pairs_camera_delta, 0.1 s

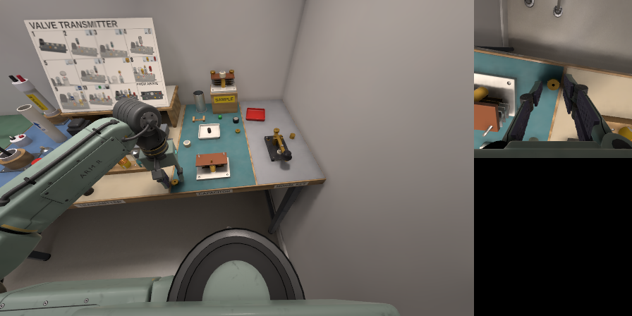R -214 70 530, 0 64 76, -96 21 -17, 38. Base. Camera 483, 0 -64 -76

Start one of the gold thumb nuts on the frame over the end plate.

position x=+0 y=+6 z=+7 rotation rx=+0.1 ry=-0.1 rz=+0.1 | base forward=+0 left=+0 turn_left=+0.0
